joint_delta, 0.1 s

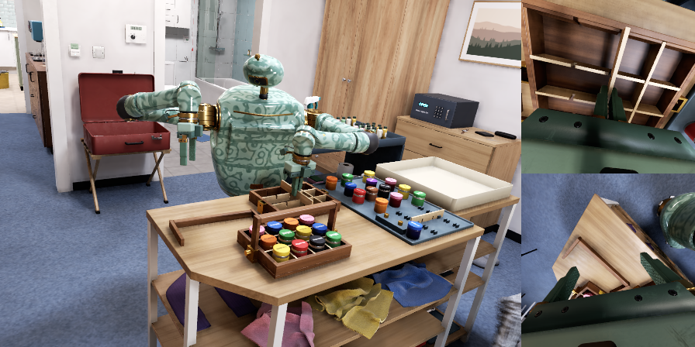R joints 126 70 -87 117 142 -123 19, 471 -330 184, 20 1 -98, -93 31 -19, 110. L joints 103 26 -85 109 131 -115 -40, 459 67 57, -3 -2 -100, -32 95 -1, 4. Torso joints 207. Base. Camera 1723 -439 617, -90 26 -35, 24 97 10

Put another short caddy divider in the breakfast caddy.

R500500500499500500500500 L501494495501490501511496
